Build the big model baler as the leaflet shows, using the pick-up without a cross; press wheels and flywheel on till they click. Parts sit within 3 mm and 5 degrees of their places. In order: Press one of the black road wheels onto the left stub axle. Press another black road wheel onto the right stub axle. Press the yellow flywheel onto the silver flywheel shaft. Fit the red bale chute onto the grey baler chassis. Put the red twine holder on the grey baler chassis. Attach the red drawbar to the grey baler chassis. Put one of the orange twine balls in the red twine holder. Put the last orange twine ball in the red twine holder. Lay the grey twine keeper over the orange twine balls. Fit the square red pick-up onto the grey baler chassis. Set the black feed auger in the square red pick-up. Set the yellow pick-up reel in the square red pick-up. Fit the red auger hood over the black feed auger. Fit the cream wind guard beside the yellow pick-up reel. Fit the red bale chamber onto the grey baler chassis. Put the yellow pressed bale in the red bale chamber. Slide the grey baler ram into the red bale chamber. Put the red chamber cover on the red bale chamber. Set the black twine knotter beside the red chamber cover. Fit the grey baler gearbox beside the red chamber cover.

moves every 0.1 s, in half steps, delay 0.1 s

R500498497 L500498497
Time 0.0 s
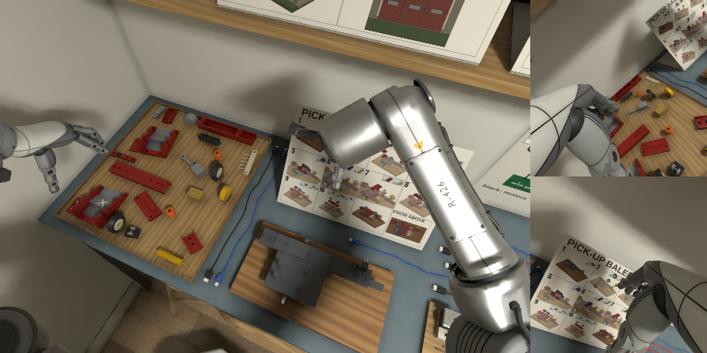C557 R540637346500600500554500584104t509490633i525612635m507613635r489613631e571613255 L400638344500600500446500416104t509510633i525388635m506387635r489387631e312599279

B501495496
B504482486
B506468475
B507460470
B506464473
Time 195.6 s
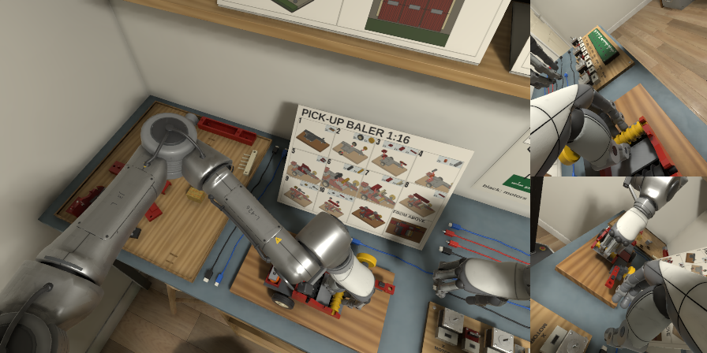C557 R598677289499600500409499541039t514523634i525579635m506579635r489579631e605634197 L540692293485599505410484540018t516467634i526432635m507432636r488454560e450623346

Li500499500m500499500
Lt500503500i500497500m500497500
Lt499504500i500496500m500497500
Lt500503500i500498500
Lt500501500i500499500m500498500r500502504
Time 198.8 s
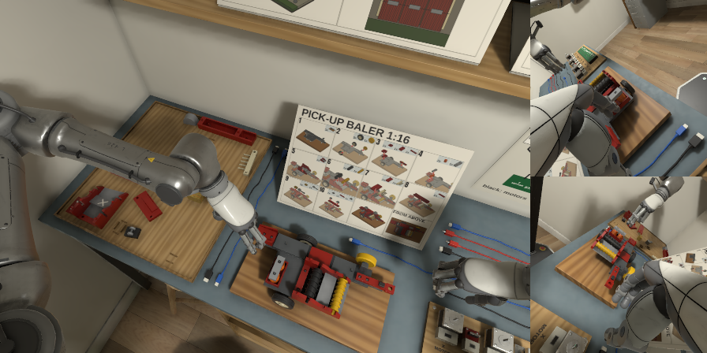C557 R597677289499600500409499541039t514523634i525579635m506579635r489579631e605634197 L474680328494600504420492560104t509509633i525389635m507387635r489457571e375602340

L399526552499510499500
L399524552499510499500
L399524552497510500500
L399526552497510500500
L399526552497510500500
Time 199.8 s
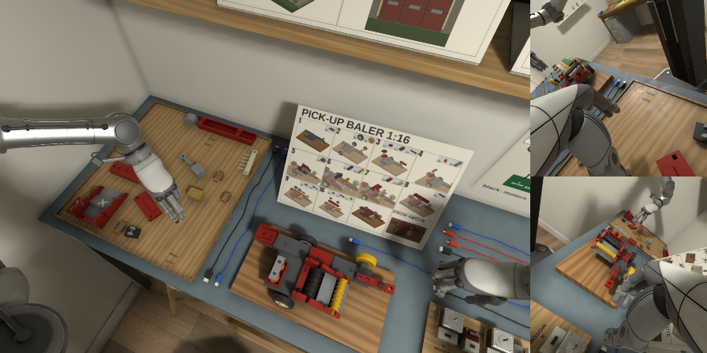C557 R597677289499600500409499541039t514523634i525579635m506579635r489579631e605634197 L424693355500600501431499572104t509510633i525390636m507387635r489457571e354598325

L415526542499508499500
L432524533500506500500
L459516518
L484506504500502503500
hold
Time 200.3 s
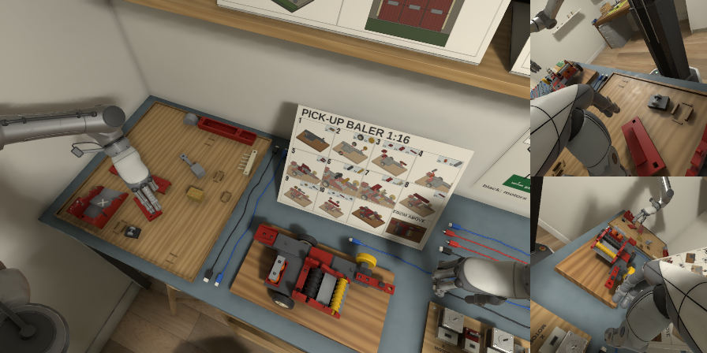C557 R597677289499600500409499541039t514523634i525579635m506579635r489579631e605634197 L409698363501600500435501576104t509510633i525390636m507387635r489457571e354600325

hold
hold
hold
L503496497
L504496496
hold
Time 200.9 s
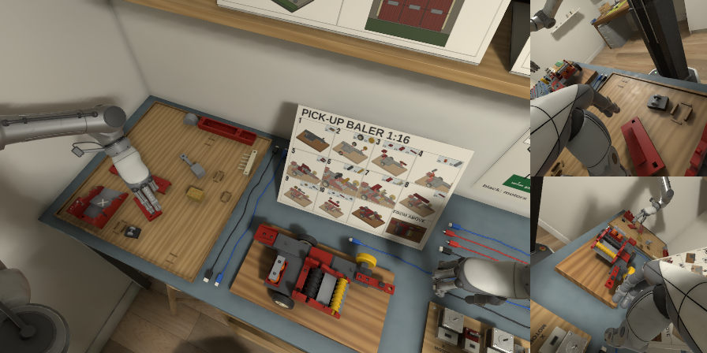C557 R597677289499600500409499541039t514523634i525579635m506579635r489579631e605634197 L410698363500600500435500576104t509510633i525390636m507387635r489457571e354600325

hold
hold
L494516494e501518501
L490534490
L490544490
L493542493t501496501i500499500m500502500
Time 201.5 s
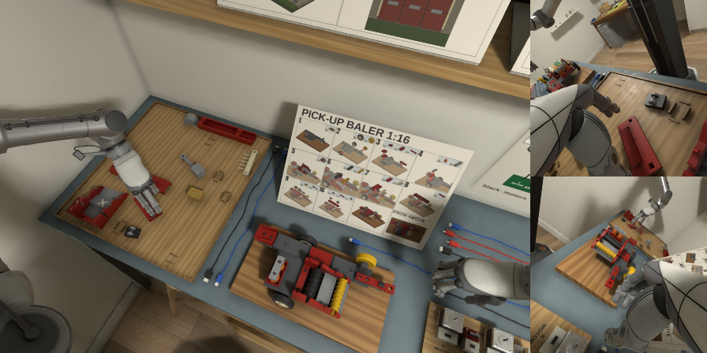C557 R597677289500600500409499541039t514523634i525579635m506579635r489579631e605635197 L409702362500600500435500576104t509510633i525390636m507387635r489457571e354604325

L496534493t501493501i500503500m500505500
L497520494
L500508497t501496500i500504500m500505500
Lt500501500i500499500m500505500
Lt500496501i500502501m499502501
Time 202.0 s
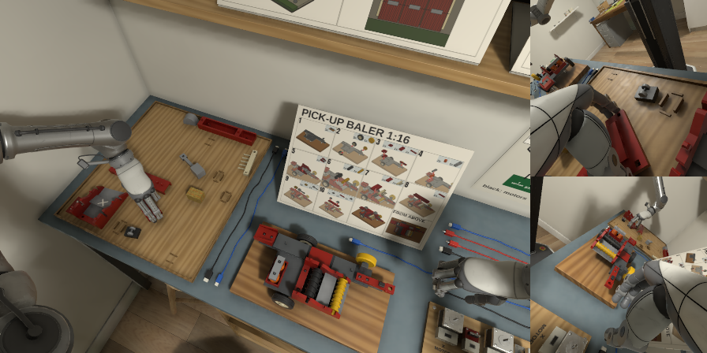C557 R597677289499600500409499541039t514523634i525579635m506579635r489579631e605635197 L408709361500600500435500576096t510504634i525392635m507392635r489457571e355606327

Lt500488502i500505501m499505501r500500497
Lt501481502i500509502m499508501
L500498497t500481501m500509500r500500497
L500496497t500483501i500509501r500500497
L500494497t500484501r500500497
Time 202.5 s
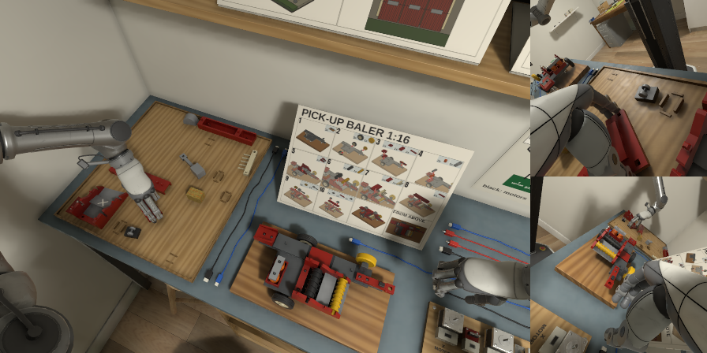C557 R597677289499600500409499541039t514523634i525579635m506579635r489579631e605635197 L408709361500600500435500576093t510502634i526393636m507393635r489457567e355606326

Lt500483501r500500497
Lt500483502i499508502r500499497
Lt500483502r500499497
Lt500483502r500499497
L503494497t500483501
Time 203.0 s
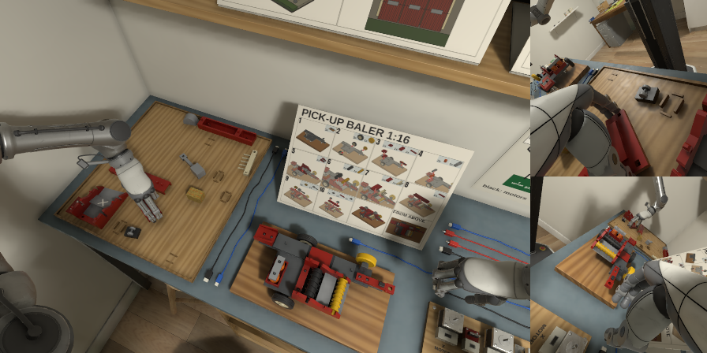C557 R597677289499600500409499541039t514523634i525579635m506579635r489579631e605635197 L408708361500600500435500576093t510502634i526393636m507393635r489456562e355606326

L510482493500502500500t500483501r500499498
L523468486500506500500t500483501
L547458474500514500500t500483501r500498499
L570452462500520500500t500483502m499509501
L588456453500524500500t500483502
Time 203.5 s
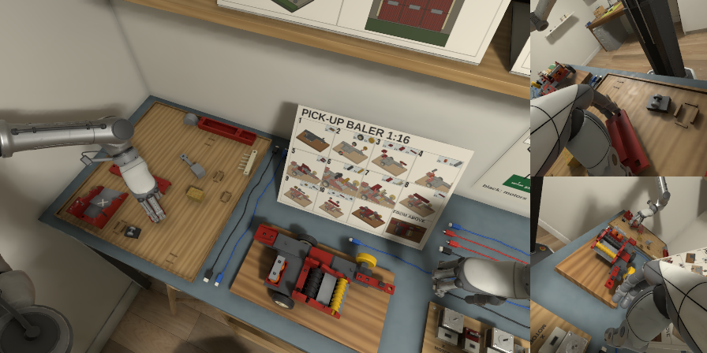C557 R597677289499600500409499541039t514523634i525579635m506579635r489579631e605635197 L417701356500600500442500581093t510502634i526393636m507393635r489453560e355604326

L595460448501526499500t500483501
L598464446500528500500t500483501
L598464446499528499500t500483501e549518541
L599466447499528499500t500483501e553518543
L599466447500528497500t500483501e560520544
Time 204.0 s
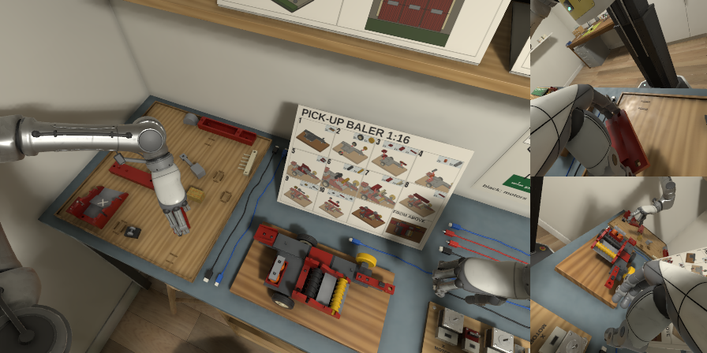C557 R597677289499600500409499541039t514523634i525579635m506579635r489579631e605635197 L442692343500600500463500593093t510502634i525393636m507393636r489453560e364606334

L601466446501528499500t500483501e572522547
L601468446500528500500t500483501
L599470447499528499500t500483501
L598472446499528499500t500483501
L599472444500526497500t500483501
